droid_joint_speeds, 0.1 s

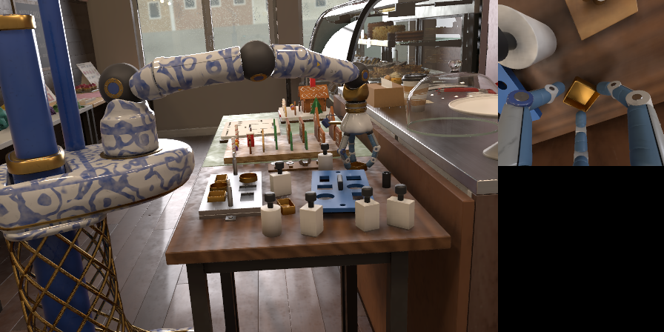R joints -145 -81 -118 50 -64 75 3, 671 -151 27, 1 0 -100, 99 10 1, 54, tips 0 -35 147, 30 17 147, -30 17 147. Torso joints 550. Base. Camera -184 -1176 411, 42 86 -27, 89 -46 -7

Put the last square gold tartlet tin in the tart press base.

[0.00, 0.00, 0.00, 0.00, 0.00, 0.00, 0.00, 0.69, 0.000, 0.013, 0.000, -0.011, -0.006, 0.000, 0.011, -0.006, 0.000, 0.000, 0.000, 0.000, 0.00]
